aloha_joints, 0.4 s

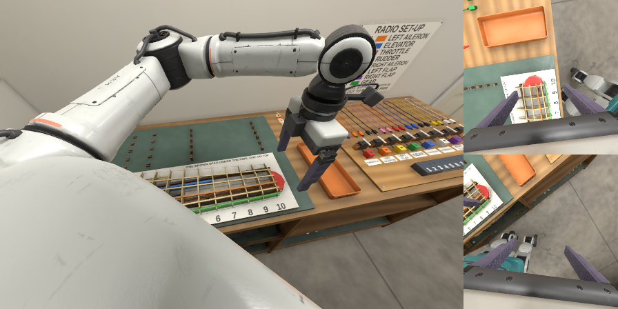R joints 132 63 -95 126 -55 104 -114, 299 -249 290, 0 1 -100, 0 -100 -1, 128. L joints 96 22 -85 98 96 -96 31, 433 53 172, 1 0 -100, -71 -70 -1, 121. Torso joints 396. Base. Head 34 49. Camera 135 44 503, 55 37 -75, 56 -83 0
[1.677, 0.385, -1.477, 1.715, 1.675, -1.683, 0.550, 0.94, 2.298, 1.104, -1.661, 2.199, -0.964, 1.812, -1.986, 1.00, 0.396, 0.000, 0.000, 0.000, 0.598, 0.849]

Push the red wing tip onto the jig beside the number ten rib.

[1.747, 0.393, -1.403, 1.800, 1.781, -1.760, 0.648, 1.00, 2.298, 1.103, -1.660, 2.199, -0.964, 1.812, -1.986, 1.00, 0.396, 0.000, 0.000, 0.000, 0.597, 0.849]
